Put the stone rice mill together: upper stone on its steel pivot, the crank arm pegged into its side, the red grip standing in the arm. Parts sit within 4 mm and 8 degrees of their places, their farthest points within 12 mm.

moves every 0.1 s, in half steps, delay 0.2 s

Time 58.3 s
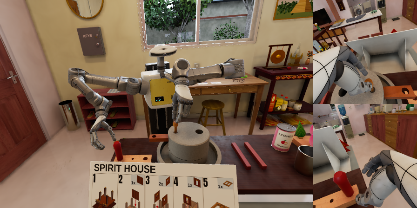C524 R432617402557571458440500420056t513515634i525587636m507587635r489587631e362551502 L517583393471595487471505596006t516464635i517431636m507453580r489456571e606549460

L502504504t501495500i500506500
L503502503t501495500i501506500
L502504504t501495500i501506500
L502510504t500500499i501506500
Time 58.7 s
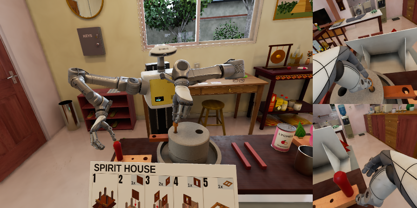C524 R432617402557571458440500420056t513515634i525587636m507587635r489587631e362551502 L517584393471595487471505596000t517458635i517438636m507453580r489456571e607549460

L501516502t501496498i501505498
L501522502t501492497i501508496m500500498r500500498
L501524502t501491498i501507497m500500497r500500497
L502524504t501491498m500500497r500500497
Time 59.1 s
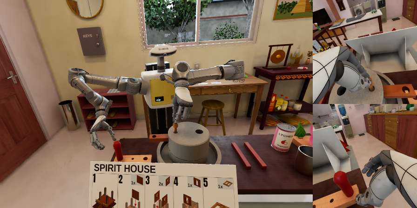C524 R432617402557571458440500420056t513515634i525587636m507587635r489587631e362551502 L517587393471595486471505596000t517456634i518444635m507453579r489456570e607551459

L502522504t501491498i501507498m500500497r500500497e501510497
L503522503t501491497i501508497m500500497r500499497e499506498
L503524501t501489496i502510496m500500497
L503524501t501488496i502511496m500500497r500499498
